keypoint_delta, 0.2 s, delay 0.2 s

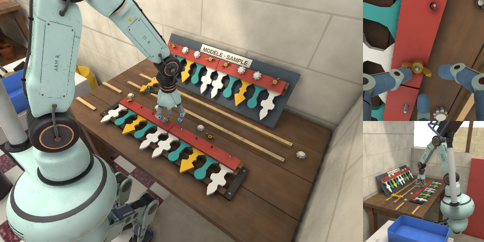R -56 616 623, 0 100 0, 79 0 61, 41, tips 0 -25 145, 26 15 147, -25 15 147. Base. Camera 676, -1 71 70, 100 2 0

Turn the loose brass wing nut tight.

R493501534496499496503500501t500494501i500500499m500500500 B500500500
